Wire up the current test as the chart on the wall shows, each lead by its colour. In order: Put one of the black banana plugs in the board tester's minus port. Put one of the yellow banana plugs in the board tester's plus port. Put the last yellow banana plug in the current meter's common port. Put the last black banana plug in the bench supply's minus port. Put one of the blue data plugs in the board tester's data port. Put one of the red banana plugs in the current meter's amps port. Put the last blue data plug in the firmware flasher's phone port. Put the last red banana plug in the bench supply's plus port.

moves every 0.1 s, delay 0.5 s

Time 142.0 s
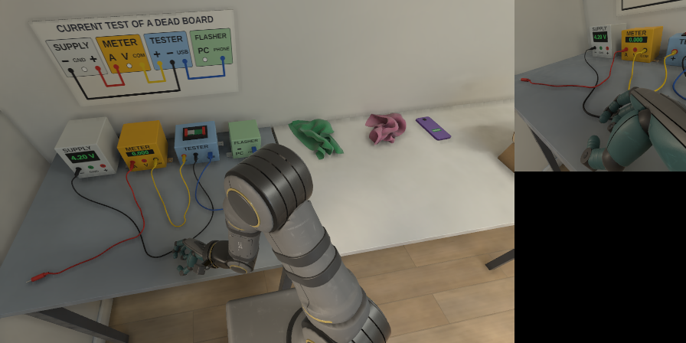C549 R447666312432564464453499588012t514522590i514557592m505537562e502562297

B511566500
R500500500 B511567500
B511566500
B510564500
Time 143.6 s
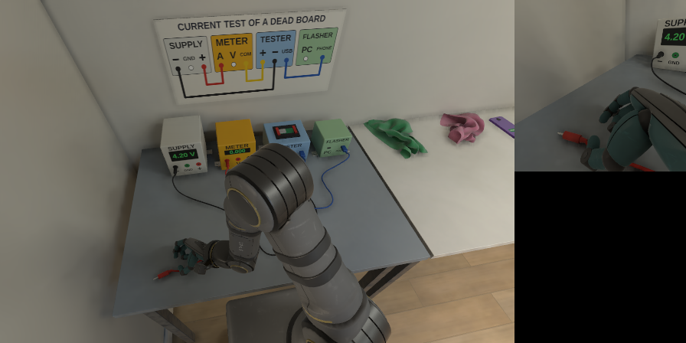C549 R448666312432564464453500588012t514522590i514557592m505537562e506561297

R481507491500499500500
R477513490
R480517491
R486519494t500502500i500497500
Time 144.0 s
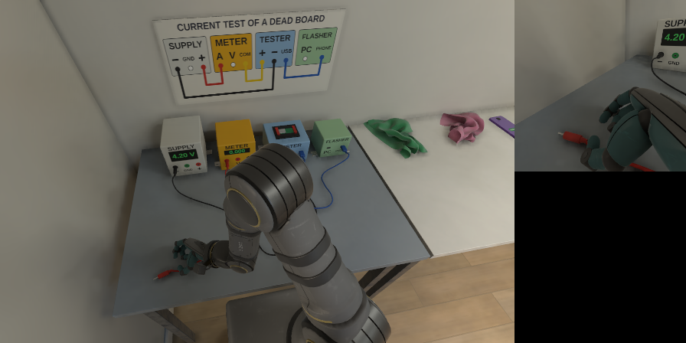C549 R447666312432564464453500588012t514522590i514557592m505537562e505561297

R492516497t500505500i500495500
R497512499i500495500
R499507500i501495500
Ri501495500
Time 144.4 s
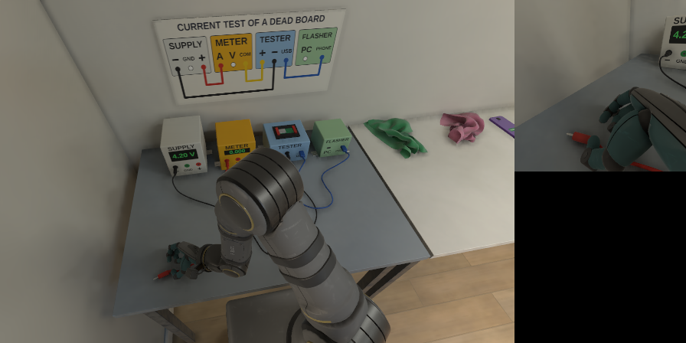C549 R441669309433564463452500588012t514522590i514557592m505537562e500565297

Ri501495500
Rt500502500i500495500
Rt500499500i500499499
Rt501502498i501497497m500500499
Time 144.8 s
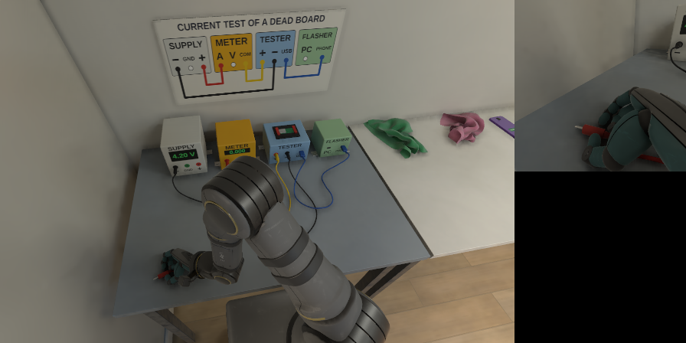C549 R438674308433564464452500588006t514526590i515553592m505537562e496569298

Rt501505497i501494496m500500497
Rt501507497
Rt501511495i502491495m500500497
Rt502514492i503488492m500500497
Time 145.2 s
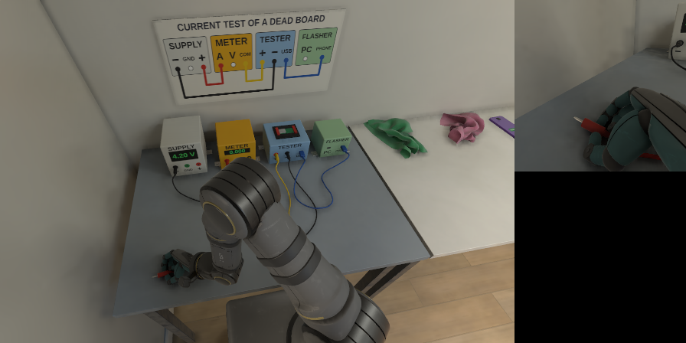C549 R438674308433564464452499588003t514527591i515548592m505537562e496569299

R501496500t501514493i502487492
R501491500t502515493i501485491m500500497
R501482503499501499500t502511496i502488494
R501473507499504499500t502509496i502490495m500500498
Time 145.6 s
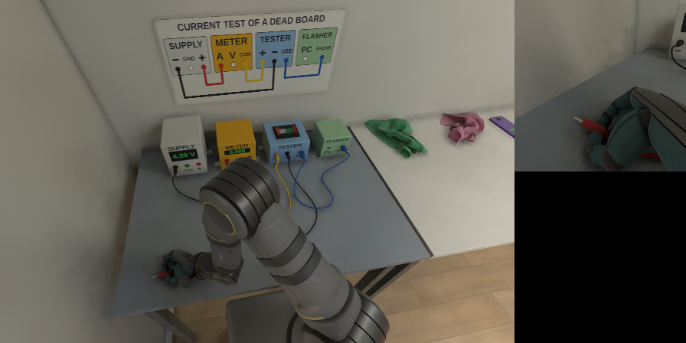C549 R438674308433564464452500588002t515527590i516547591m505537559e496569299

R501471510499507498500m500500498e516475478
R502477511499509498500e505481471
R503489511498509497500e489490459
R502493511498509498500e475498444
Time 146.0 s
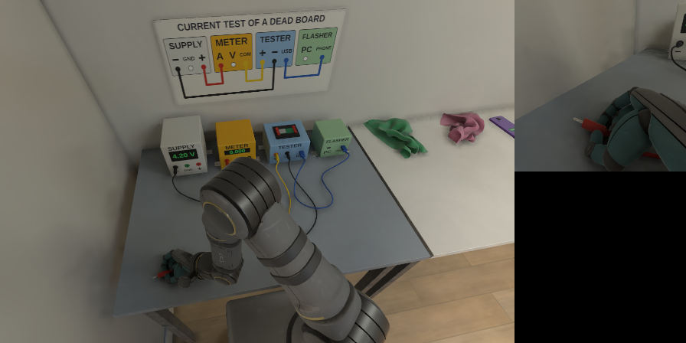C549 R438673308433564464452500588001t514529589i516547591m505537556e497567297

R501493512499509498500e470505434
R500489512500510499500t502512494i503488492m500501499e473510431
R499487513500510499500t502515493i503486491e480512438
R499487512500510499500t503517491i504484489e487512449
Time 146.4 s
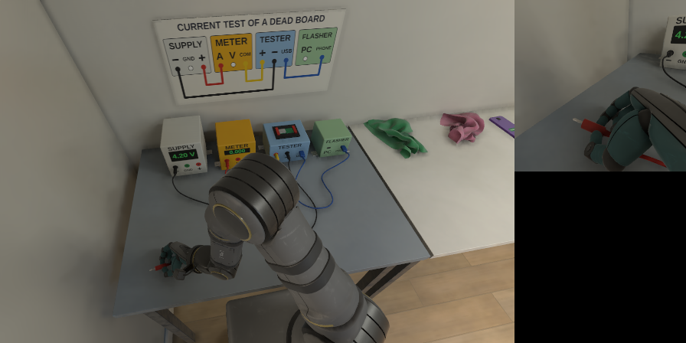C549 R438665311432565468459502591001t514528589i516547591m505537554e500561289

R501488521499516498500t503519489i504483487e490514453
R505486535497526496500t503518490i504483488e493514458
R508486549495534495500t502514493i503486491e494513469
R511486559493539495500t503516491i504484489e494510485
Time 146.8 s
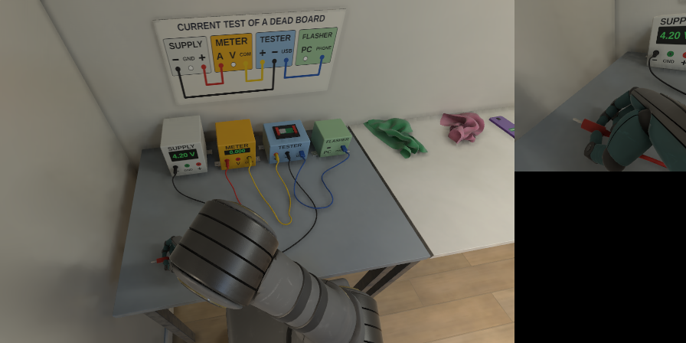C549 R439663315431567473468505595001t514528589i516547591m505537553e491563268

R514490564492541495500t503518489i504483487e493507504
R517494567492542496500t503520487i504481485e493503523
R518498568492542496500t503521486i505480484e496498541
R518501568491542498500e501495558
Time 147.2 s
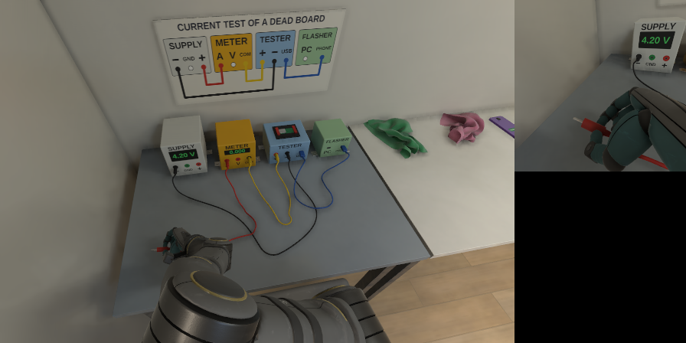C549 R439659323429569486488508599001t514529590i516547591m505538552e488567255

R517503565490542499500e507496568
R516503563491542501500e510501572
R513504558492541502500e509510569
R510506552492541503500e507519564
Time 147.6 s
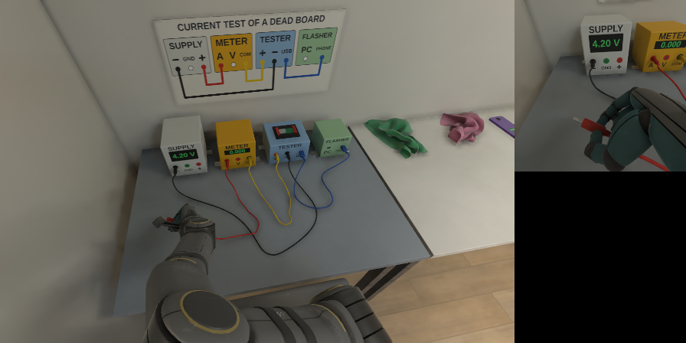C549 R443657344432572511533517593001t514529589i516547591m505538552e486568260

R508509545492537504500t503519488i504481486e504526556
R506511540493531504500t503520487i505480484e503530548
R504511533495521504500e503528538
R502510528498512502500e504525530
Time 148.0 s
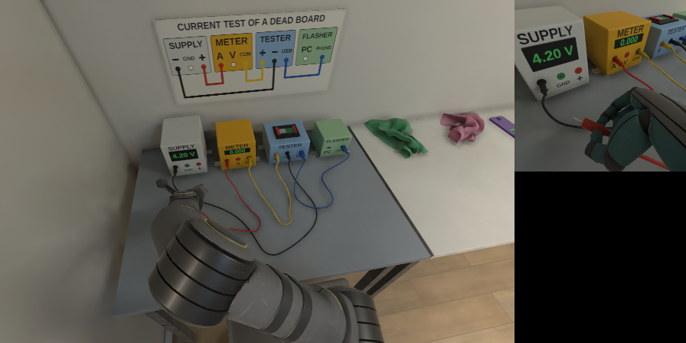C549 R449658366443575533572525565001t514529589i516547591m505538552e488568282

R500507521e505518522
R499504516t503517490i504483488e506512516
R500501510500500501500t502513493i503486491m500501499e504506510
Rt501509496i502490494
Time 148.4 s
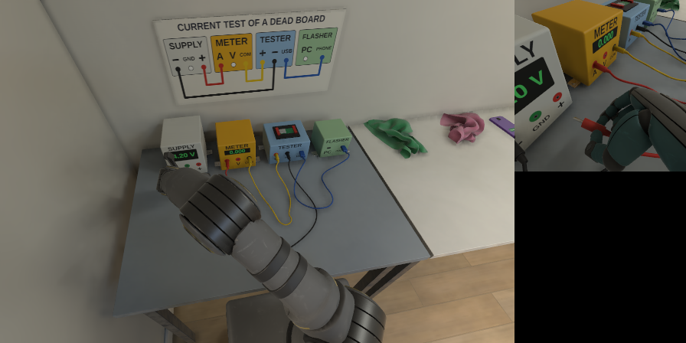C549 R451662381457577547590532530001t514529590i516547591m505538552e490577299

hold
Rm500499500
hold
hold
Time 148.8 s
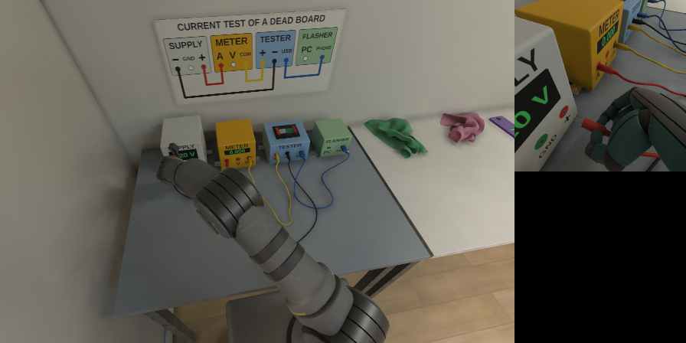C549 R451664387459577549591534523001t514529590i516547591m505538552e491581305

R500500500499503500500
R500500500498505499500
R500500501496508499500e502511509
R501499501495509499500
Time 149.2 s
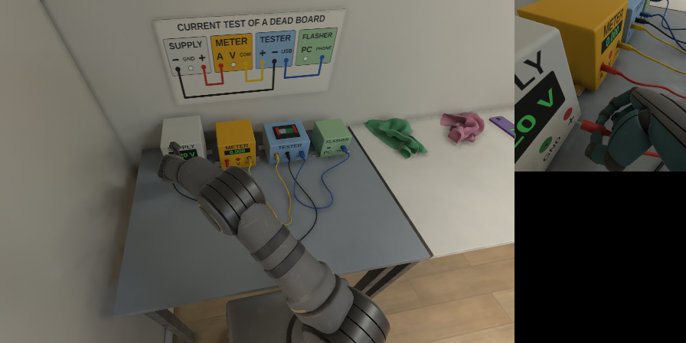C549 R451664389459577549591534523002t514528590i517547592m505539552e491582306

R501499501495510499500t503510495m500500501
R501499501495509499500
R500499501e503511509
R500499502498503500500
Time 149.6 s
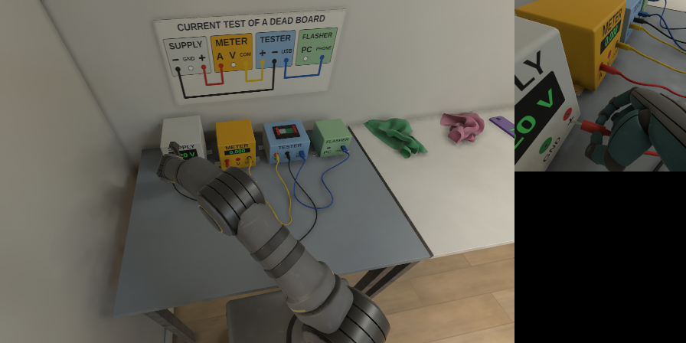C549 R451664389460577549592534520001t513528590i517547592m505538552e491583306

R501499504
R500500504
R500500505
R500499505
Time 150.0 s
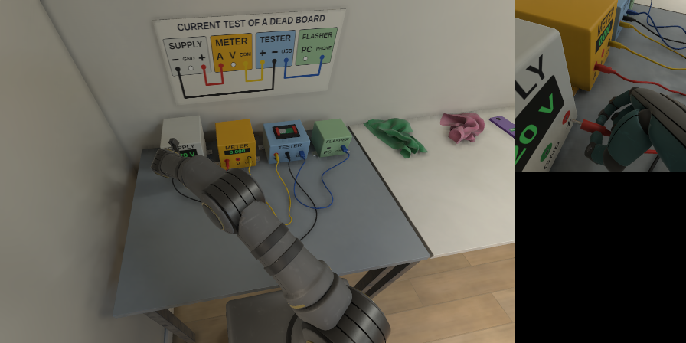C549 R451664389467581549594534509001t514528590i517547592m505538552e491587309

R500499505
R500499505
hold
hold
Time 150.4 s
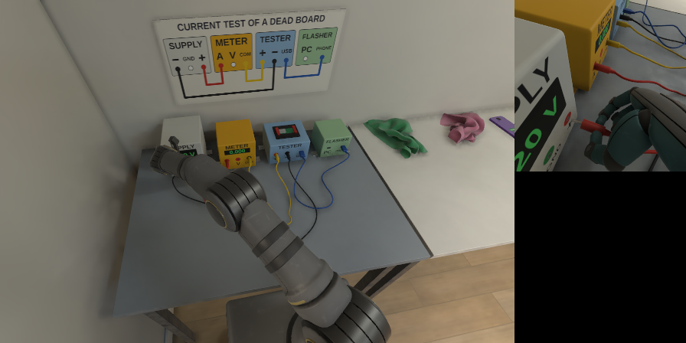C549 R451664390468581548594534506001t514528590i517547592m505538553e492590312

hold
hold
R501500501505501501500t503508496i500492495
R501500501509503501500t503506497i500493496
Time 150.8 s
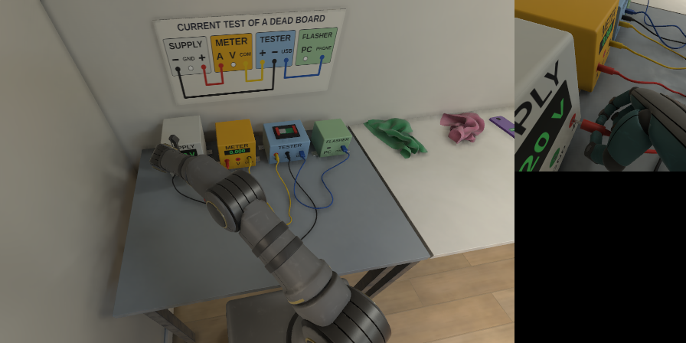C549 R451664392468582548594534506001t514528590i517547592m505538553e492592312

R501500501514505501500t503505498i500495497
R501500501517506501500t503505499i501496498
R501500501517506502500
R501500501516505502500t502504499i500497499
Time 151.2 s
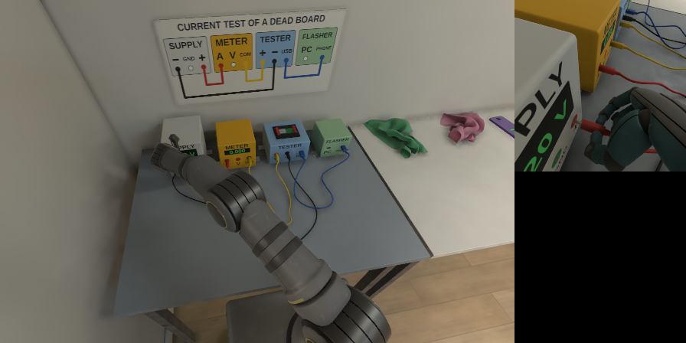C549 R451664392468581548594534506001t514528590i517547592m505538553e492592312

Ri500497498
R501500501506502500500
R501500501502501500500t500504499i501495498m500500501
Rt500505499
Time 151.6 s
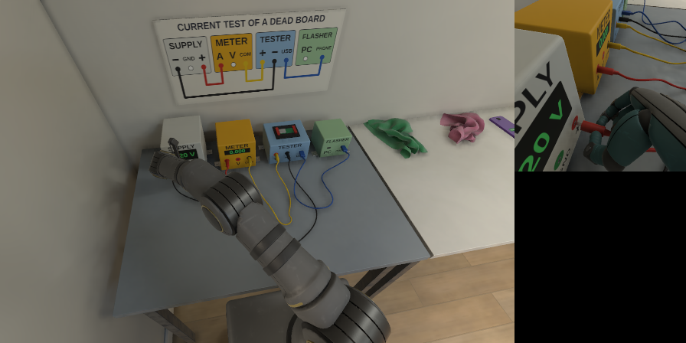C549 R451664392470572562594534506002t515527590i516547592m505538553e489590309

Rt500505498i501494497
Rt501506497i501493496
Rt502512495i503488493
Rt502514493i503487491
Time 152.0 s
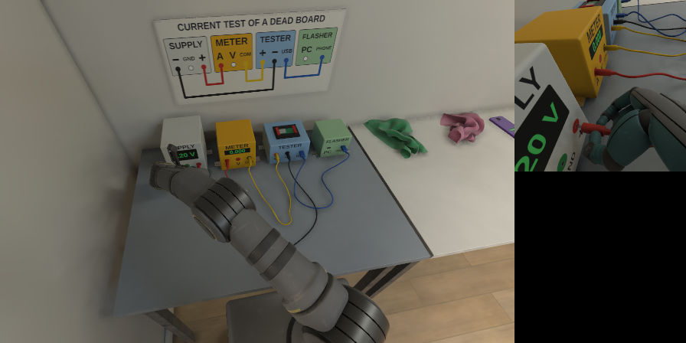C549 R451664393471564571594534507003t515527590i515547592m505538553e488590307

R501499502t502512495i503489493
R501499503m500500499
R500499505t502513494i502488493
R500499506t503515492i503486491
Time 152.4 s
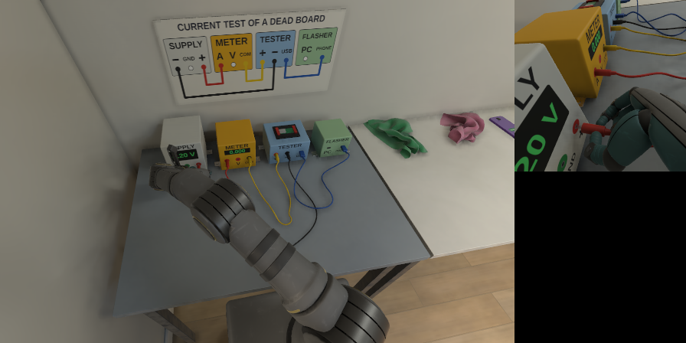C549 R451664393472564571594534507002t514528590i515547592m505538553e487590306

R500499507t503518490i504484489
R500499508t504520489i504482487
R499499509t504522487i504480485
R499499510t505523485i505478483
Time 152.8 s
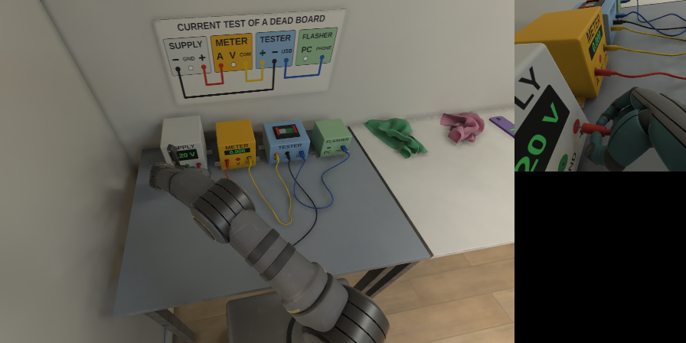C549 R451664393472564571594534507002t514528590i515546592m505538553e487591307

R499499509
R500499509i505478482
R500499510
hold
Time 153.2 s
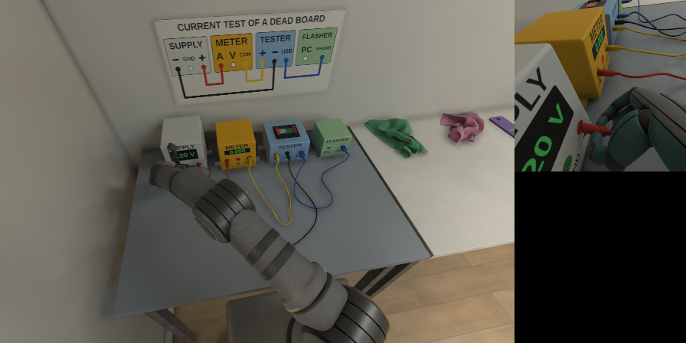C549 R451664395472564571594534506001t513528590i515547592m505538553e488592308

hold
R500500509
hold
hold
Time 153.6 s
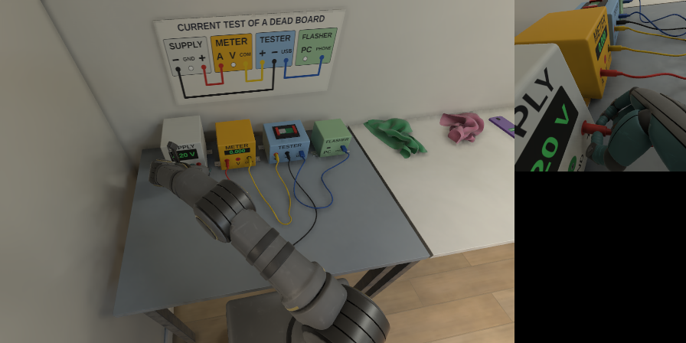C549 R450664396472564571594534506001t513529590i515547592m505538552e487594309

R500500507
R500500506
R501500504
R501500502
R501500500
R501500499
hold
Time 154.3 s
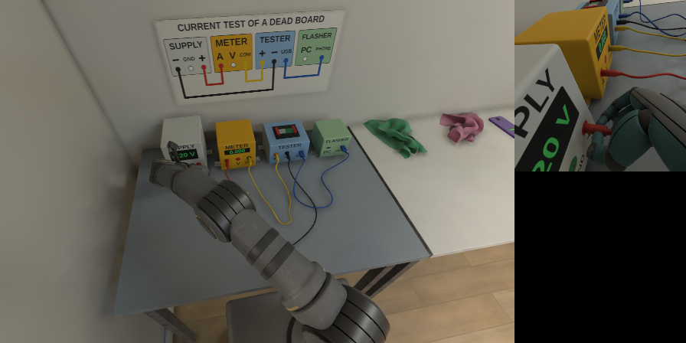C549 R450664397472564571594534506001t512529590i515547592m505538552e487594309

hold
Rt504520487i504481485
Rt503516491i503484489m500501499
Rt502511494i502488493
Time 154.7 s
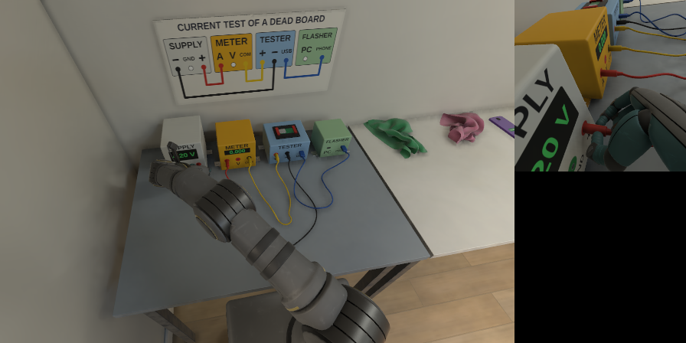C549 R450664396472564571594534507001t513529590i516547592m505538552e488592308

hold
R501499500
Rt502509496i501491495m500499501
Rt500503499i500497499m500500501
Rt500499500i500501500m500501500
Rt500499500m500501499
Rt500498500i500502500
Rt500498500i500502500
Rt500494501i499507499m500499502
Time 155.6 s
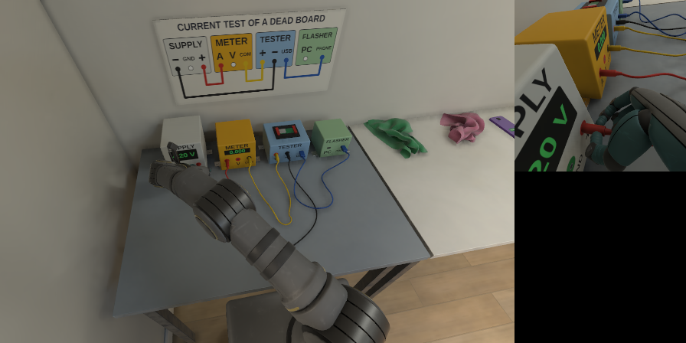C549 R450664395472564571594534506002t513528591i516547593m505538552e488592308

Rt501494501i499509499m500499505
Rt501497499i499506499m500498507
Rt501500499m500500505
Rm500499507
R501500501m500499506
R501499501m500499506
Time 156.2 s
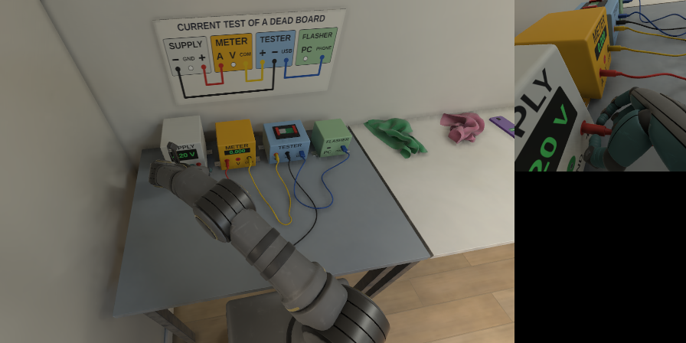C549 R450664395472564571594534507010t513523591i516553592m505539552e488592308

Rm499500506
R501499502
R502495501m499501505
R504489499
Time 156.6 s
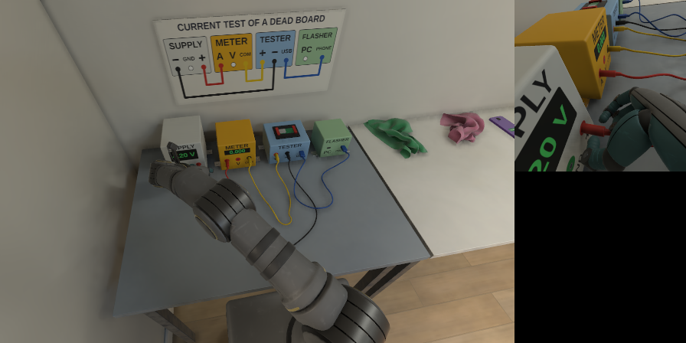C549 R450663395472564571594534506012t514522590i515557592m506537558e488592308

R507480491m500501503
R509472482t500497500i499503500m501500500
R511465471t499491501i498508500m501500498
R512462462t499488501i498513501e511453471
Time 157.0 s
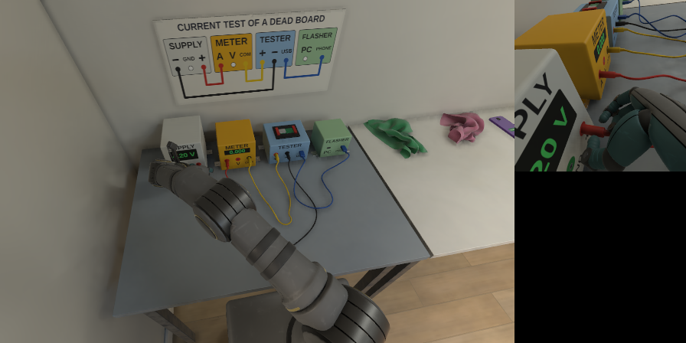C549 R450662395472564571594534506012t514522590i515557592m505536563e488591308

R512460456t499485507i499516508m500500498
R511460452t499485511i499517513
R511459451t499482511i500516510
R510460451t502483506i500512504
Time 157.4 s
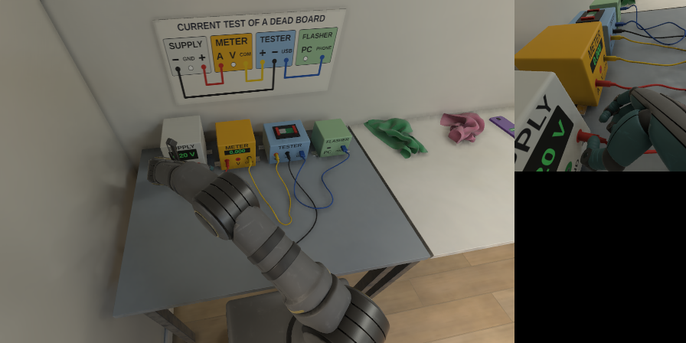C549 R453655390471564571594534507016t514519591i514560592m505536565e490581304

R509464456t501490502i501507500
R507470463t500495500
R505480476
hold
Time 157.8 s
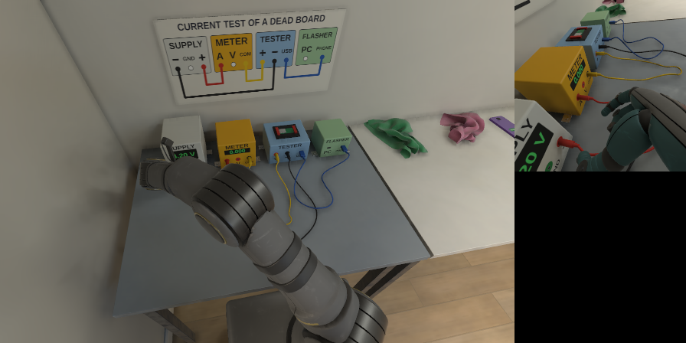C549 R456642375471564571594534507046t513500602i512582604m505537563e496566293

hold
hold
hold
hold
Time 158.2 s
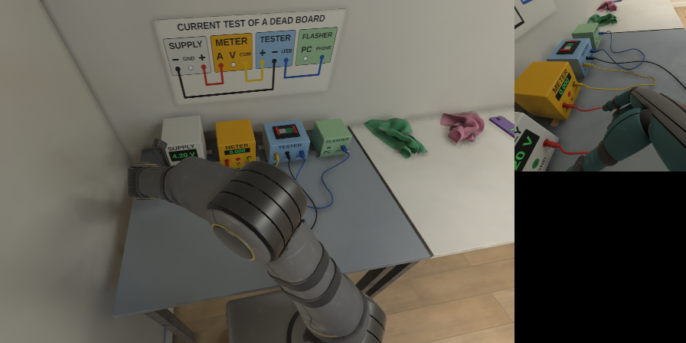C549 R458631362471564571594534507060t513490603i513589604m505536563e503557285

hold
hold
hold
hold
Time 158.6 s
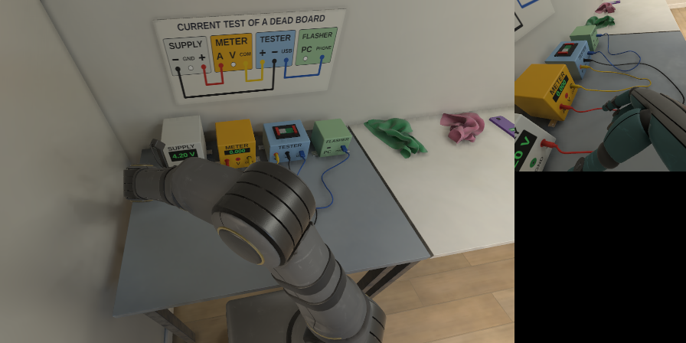C549 R458630361472564571594534507061t513489603i513589604m505536563e503557285

hold
hold
hold
hold
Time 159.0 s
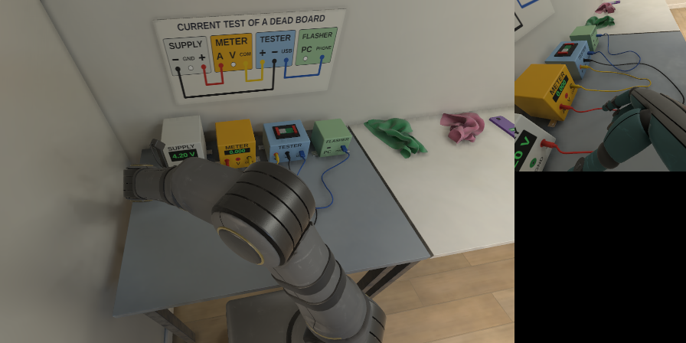C549 R458630361472564571594534507061t513489603i513589604m505536563e503557285

hold
hold
hold
hold
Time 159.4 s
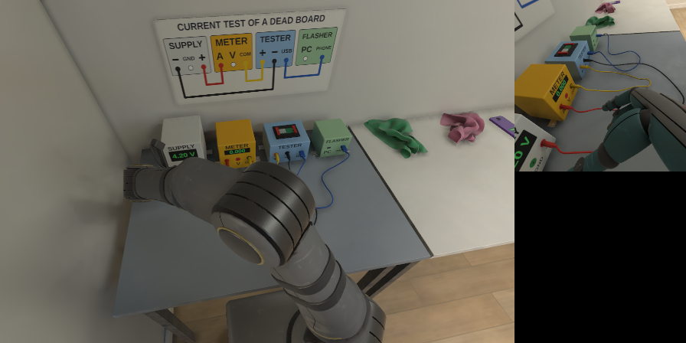C549 R458630361472564571594534507061t513489603i513589604m505536563e503557285

done
